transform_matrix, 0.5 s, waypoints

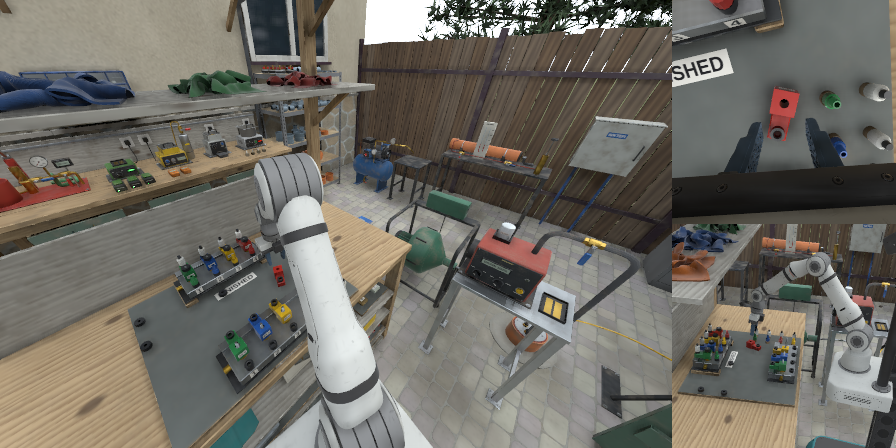R 629 -91 121, 11 -1 -99, 4 -100 1, 44. Base. Camera -6 98 728, 65 -49 -58, -60 -80 0
matrix: 0.993 0.036 0.110 0.629 0.037 -0.999 -0.010 -0.091 0.109 0.014 -0.994 0.121; gripper: 0.044
base: 0.000 0.000 0.000

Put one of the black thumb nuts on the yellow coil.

matrix: 0.972 -0.069 0.227 0.813 -0.067 -0.998 -0.017 -0.157 0.227 0.001 -0.974 0.083
